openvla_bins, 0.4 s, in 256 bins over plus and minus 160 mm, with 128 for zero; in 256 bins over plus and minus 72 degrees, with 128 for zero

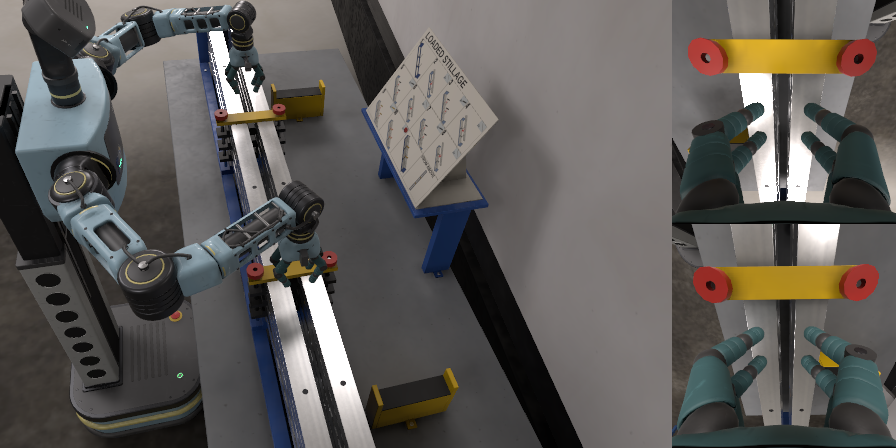R -83 108 1195, -8 67 74, 96 -14 23, 40, tips 19 -28 131, 19 29 131, -19 28 131, -19 -28 131. L -276 -421 1658, -8 67 74, -96 14 -23, 40, tips 18 28 131, 19 -28 131, -19 -28 131, -19 28 131. Base. Camera 1265, 8 -67 -74

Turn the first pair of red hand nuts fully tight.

119 126 131 131 104 102 97 128 127 128 128 128 128 128 129 128 128 128 128 113 145 116 131 106 104 96 128 128 128 128 128 128 128 128 128 128 128 128 128 128 128
